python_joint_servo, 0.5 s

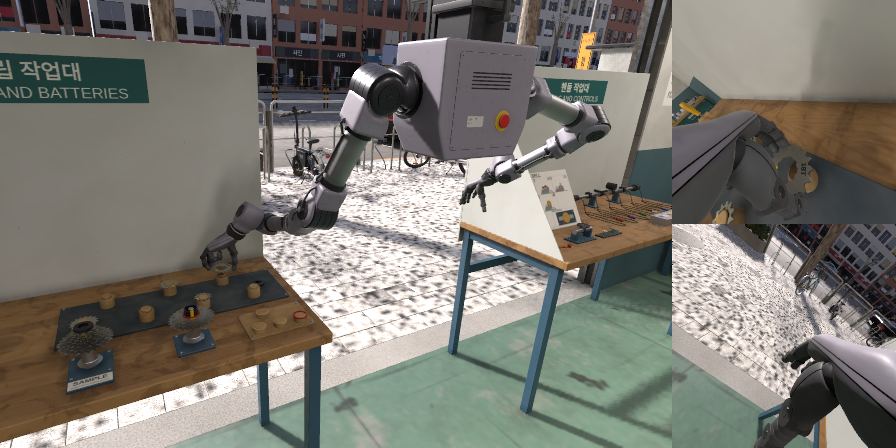R joints -44 74 109 23 -23 53, 372 -510 202, 0 0 -100, 100 0 0, 96, tips 15 -12 123, 26 105 124, 5 106 125, -16 106 122, -40 102 103. L joints 16 15 56 -21 -52 66, 518 494 65, 1 1 -100, -55 -84 -2, 69, tips 15 -5 124, 24 -88 125, 5 -88 125, -12 -41 58, -27 -38 53. Torso joints 658. Base. Camera -771 770 666, 83 -46 -33, -48 -88 3
right.servo_j([-0.768, 1.294, 1.896, 0.400, -0.397, 0.920])
right.gripper.move(0.096)
right.move_thumb(0.015, -0.012, 0.123)
right.move_index(0.026, 0.105, 0.124)
right.move_middle(0.005, 0.106, 0.125)
right.move_ring(-0.016, 0.106, 0.122)
right.move_little(-0.040, 0.102, 0.103)
left.servo_j([0.277, 0.258, 0.983, -0.367, -0.904, 1.147])
left.gripper.move(0.069)
left.move_thumb(0.015, -0.005, 0.124)
left.move_index(0.024, -0.088, 0.125)
left.move_middle(0.005, -0.088, 0.125)
left.move_ring(-0.012, -0.041, 0.058)
left.move_little(-0.027, -0.038, 0.053)
torso.move(0.658)
base.move(0.000, 0.000, 0.000)

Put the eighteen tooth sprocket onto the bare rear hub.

right.servo_j([-0.769, 1.295, 1.896, 0.397, -0.396, 0.922])
left.servo_j([0.058, 0.403, 1.440, -0.229, -1.296, 1.300])
left.gripper.move(0.053)
left.move_thumb(0.016, -0.014, 0.124)
left.move_index(0.024, -0.083, 0.125)
left.move_middle(0.005, -0.084, 0.125)
left.move_ring(-0.012, -0.042, 0.056)
left.move_little(-0.027, -0.039, 0.051)
